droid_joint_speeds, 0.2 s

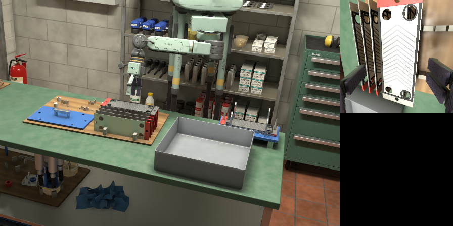R joints 2 104 86 89 95 87 19, 677 -439 155, 33 -12 -93, -87 33 -35, 104. Torso joints 603. Base. Camera 2413 -536 870, -90 14 -42, 13 99 7

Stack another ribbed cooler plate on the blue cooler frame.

[0.47, -0.04, 0.10, -1.35, -0.85, 0.46, 0.85, 0.13, -0.006, 0.000, 0.000, 0.00]
